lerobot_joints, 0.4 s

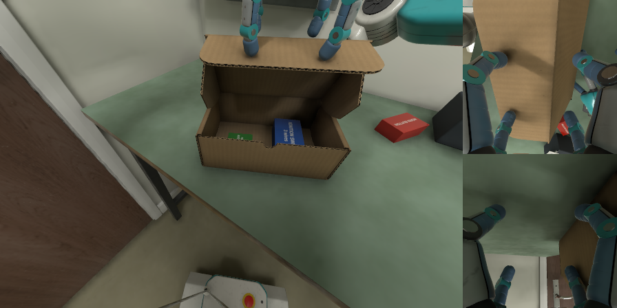R joints 60 28 -62 60 104 -58 -110, 543 -47 845, -2 66 -75, -72 51 47, 99, tips 0 -56 123, 57 0 123, 0 56 123, -56 0 123. L joints 87 19 -67 91 -94 96 133, 404 -21 1006, 3 0 -100, 71 71 2, 95, tips 0 54 123, 54 0 123, 0 -55 123, -54 0 123. Torso joints 469. Base. Head 8 48. Camera 155 11 1060, 66 9 -74, 14 -99 0
{"right_j1.pos": 60.2, "right_j2.pos": 27.8, "right_j3.pos": -61.7, "right_j4.pos": 60.3, "right_j5.pos": 103.8, "right_j6.pos": -57.8, "right_j7.pos": -110.1, "right_grip.pos": 79, "right_thumb_x.pos": 0.0, "right_thumb_y.pos": -56.3, "right_thumb_z.pos": 123.2, "right_index_x.pos": 56.8, "right_index_y.pos": 0.0, "right_index_z.pos": 122.7, "right_middle_x.pos": 0.0, "right_middle_y.pos": 56.3, "right_middle_z.pos": 123.2, "right_ring_x.pos": -56.4, "right_ring_y.pos": 0.0, "right_ring_z.pos": 123.3, "left_j1.pos": 87.5, "left_j2.pos": 19.5, "left_j3.pos": -67.0, "left_j4.pos": 91.1, "left_j5.pos": -94.3, "left_j6.pos": 95.8, "left_j7.pos": 132.8, "left_grip.pos": 76, "left_thumb_x.pos": 0.0, "left_thumb_y.pos": 54.3, "left_thumb_z.pos": 123.0, "left_index_x.pos": 54.1, "left_index_y.pos": 0.0, "left_index_z.pos": 123.4, "left_middle_x.pos": 0.0, "left_middle_y.pos": -54.6, "left_middle_z.pos": 123.3, "left_ring_x.pos": -54.2, "left_ring_y.pos": 0.0, "left_ring_z.pos": 123.2, "t1.pos": 469.0, "forward.pos": 0.0, "left.pos": 0.0, "turn_left.pos": 0.0, "pan.pos": 8.0, "tilt.pos": 48.0}

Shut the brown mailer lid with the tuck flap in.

{"right_j1.pos": 60.2, "right_j2.pos": 27.7, "right_j3.pos": -61.6, "right_j4.pos": 60.2, "right_j5.pos": 103.8, "right_j6.pos": -57.8, "right_j7.pos": -110.1, "right_grip.pos": 80, "right_thumb_x.pos": 0.0, "right_thumb_y.pos": -56.4, "right_thumb_z.pos": 123.1, "right_index_x.pos": 57.2, "right_index_y.pos": 0.0, "right_index_z.pos": 122.7, "right_middle_x.pos": 0.0, "right_middle_y.pos": 57.3, "right_middle_z.pos": 123.2, "right_ring_x.pos": -56.7, "right_ring_y.pos": 0.0, "right_ring_z.pos": 123.3, "left_j1.pos": 84.9, "left_j2.pos": 19.4, "left_j3.pos": -71.5, "left_j4.pos": 96.3, "left_j5.pos": -102.3, "left_j6.pos": 91.9, "left_j7.pos": 137.4, "left_grip.pos": 76, "left_thumb_x.pos": 0.0, "left_thumb_y.pos": 53.8, "left_thumb_z.pos": 123.0, "left_index_x.pos": 54.3, "left_index_y.pos": 0.0, "left_index_z.pos": 123.3, "left_middle_x.pos": 0.0, "left_middle_y.pos": -53.9, "left_middle_z.pos": 123.4, "left_ring_x.pos": -53.7, "left_ring_y.pos": 0.0, "left_ring_z.pos": 123.1, "t1.pos": 469.0, "forward.pos": -0.2, "left.pos": 0.0, "turn_left.pos": 0.0, "pan.pos": 8.1, "tilt.pos": 47.9}
